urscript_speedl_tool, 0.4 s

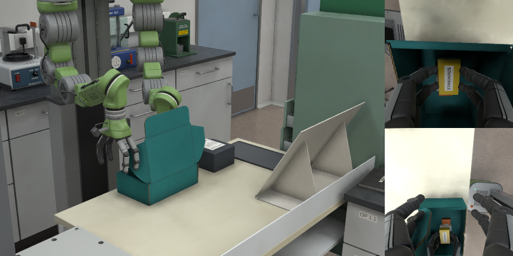R -229 655 1554, 0 100 -1, -75 1 66, 94, tips 18 -55 147, 18 55 147, -18 55 146, -18 -60 146. L -79 743 1691, 0 100 -1, 75 -1 -66, 36, tips 18 26 146, 18 -26 146, -18 -26 146, -18 27 146. Base. Camera 1607, 0 33 94, 100 0 0

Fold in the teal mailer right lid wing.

speedl(in_tool([-0.102, -0.024, 0.001, 0.00, 0.00, 0.00]), a=5) # right
rq_move(65) # right
set_thumb([0.000, 0.000, 0.000]) # right
set_index([0.000, 0.000, 0.000]) # right
set_middle([0.000, 0.000, 0.000]) # right
set_ring([0.000, 0.008, -0.002]) # right
speedl(in_tool([-0.001, 0.001, 0.000, 0.00, 0.00, 0.00]), a=5) # left
rq_move(211) # left
set_thumb([0.000, 0.000, 0.000]) # left
set_index([0.000, 0.000, 0.000]) # left
set_middle([0.000, 0.000, 0.000]) # left
set_ring([0.000, 0.000, 0.000]) # left
set_base([0.000, 0.000, 0.000])
